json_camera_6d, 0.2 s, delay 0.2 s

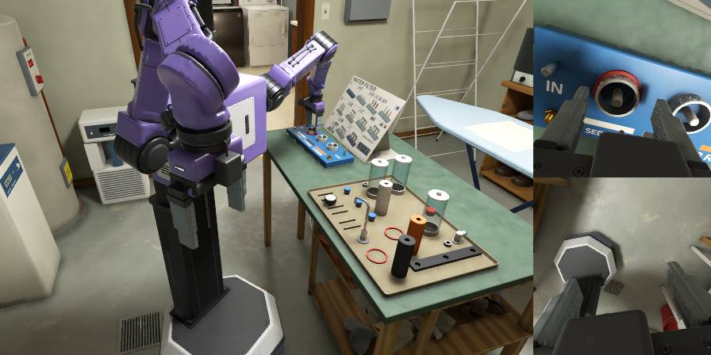R -78 61 520, 1 86 51, -58 42 -70, 94. L 226 -253 1698, 1 86 52, 46 45 -76, 70. Base. Camera 736, -1 -86 -51
{"right": {"position": [-0.078, 0.061, 0.520], "rotation": [0.818, 0.290, -0.497, -0.576, 0.423, -0.700], "gripper": 0.094}, "left": {"position": [0.226, -0.253, 1.698], "rotation": [0.887, -0.245, 0.390, 0.461, 0.454, -0.762], "gripper": 0.070}, "base": [0.000, 0.000, 0.000]}

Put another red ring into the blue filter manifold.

{"right": {"position": [-0.078, 0.062, 0.519], "rotation": [0.818, 0.291, -0.497, -0.576, 0.425, -0.699], "gripper": 0.094}, "left": {"position": [0.281, -0.253, 1.607], "rotation": [0.961, -0.153, 0.232, 0.278, 0.492, -0.825], "gripper": 0.070}, "base": [0.000, 0.000, 0.000]}
